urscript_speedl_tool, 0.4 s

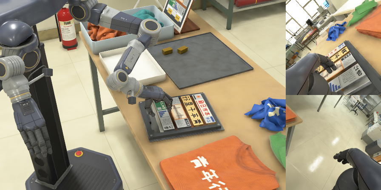R -341 797 856, 0 100 0, 52 0 -86, 96, tips 15 -12 123, 21 106 124, 4 106 125, -13 107 122, -28 104 102. L 34 990 1214, 25 97 5, -95 25 -19, 51, tips 15 -15 125, 24 -81 126, 7 -81 126, -10 -41 66, -22 -39 60. Base. Camera 1063, -2 60 80, 100 4 0

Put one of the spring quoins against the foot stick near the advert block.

speedl(in_tool([0.001, -0.001, 0.000, 0.00, 0.00, 0.00]), a=5) # right
rq_move(0) # right
set_thumb([0.000, 0.000, 0.000]) # right
set_index([0.000, 0.000, 0.000]) # right
set_middle([0.000, 0.000, 0.000]) # right
set_ring([0.000, 0.000, 0.000]) # right
set_little([0.000, 0.000, 0.000]) # right
speedl(in_tool([-0.201, -0.117, -0.024, -0.28, -0.01, -0.10]), a=5) # left
rq_move(113) # left
set_thumb([0.000, 0.002, 0.000]) # left
set_index([0.000, 0.000, 0.000]) # left
set_middle([0.000, 0.000, 0.000]) # left
set_ring([0.000, 0.000, 0.000]) # left
set_little([0.000, 0.000, 0.000]) # left
set_base([0.000, 0.000, 0.000])
